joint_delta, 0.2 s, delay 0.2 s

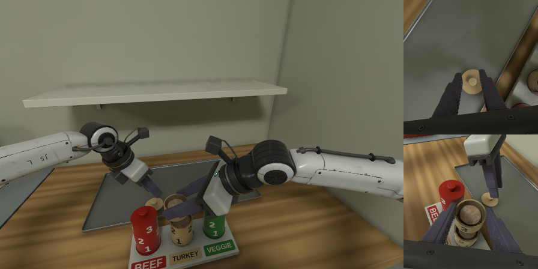R joints 85 53 -81 123 75 -48 -161, 487 -40 133, 43 63 -64, 83 -56 1, 59. L joints 96 21 -96 72 -83 62 -2, 620 24 71, 26 -35 -90, -79 -61 0, 34. Torso joints 342. Base. Camera 160 -23 466, 88 -22 -41, -24 -97 0

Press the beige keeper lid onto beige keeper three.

R486522495515491513494497 L479499492501486479501500
